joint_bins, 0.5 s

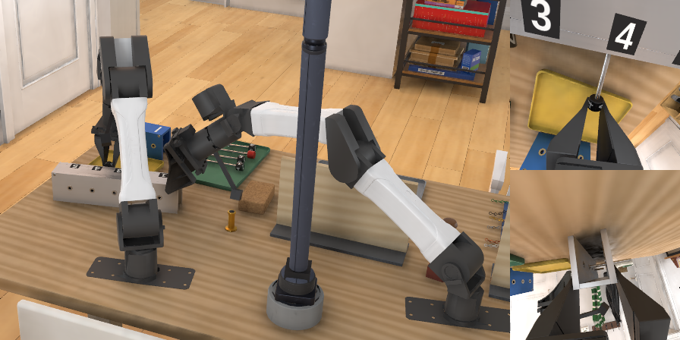R joints 62 61 40 30 67 -19, 320 302 858, -2 80 -60, -100 -3 0, 53. L joints -24 35 78 63 92 -22, 416 480 838, 6 6 -100, -3 100 6, 19. Camera -1098 -46 1634, 89 11 -45, 15 -99 5

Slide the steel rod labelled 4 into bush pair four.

128 128 128 128 128 128 145 125 112 151 116 128 126 29
